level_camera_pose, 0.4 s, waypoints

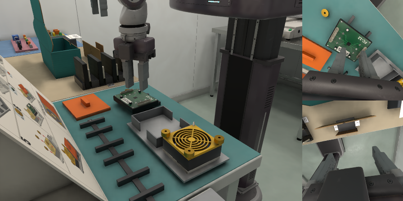R -225 114 1094, 0 100 0, -52 0 85, 94. L -43 245 594, 1 100 0, 88 -1 -48, 34. Base. Camera 1173, -1 45 90, 100 2 0
R444529523500600500448500585094 L489561399501600500588499452034 B500500500

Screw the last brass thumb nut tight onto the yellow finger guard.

L481563421500600501598500519034 B500501501
